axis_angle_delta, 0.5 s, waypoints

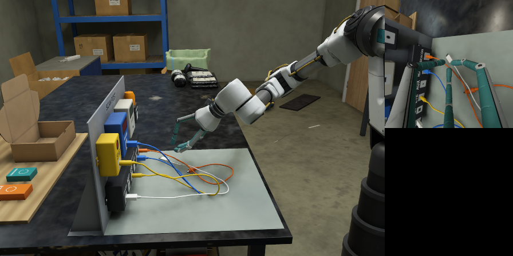R 608 -221 67, 66 -24 -71, -67 24 -70, 17, tips 0 -18 199, 11 7 199, -11 7 199. Camera 453 831 541, 9 -93 -36, -100 -9 -2

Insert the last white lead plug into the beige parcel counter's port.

position: 0.3 2.3 -1.6; rotation: -0.03 -0.01 -1.00 19.0; thumb: 0.0 0.0 0.0; index: 0.0 0.0 0.0; middle: 0.0 0.0 0.0
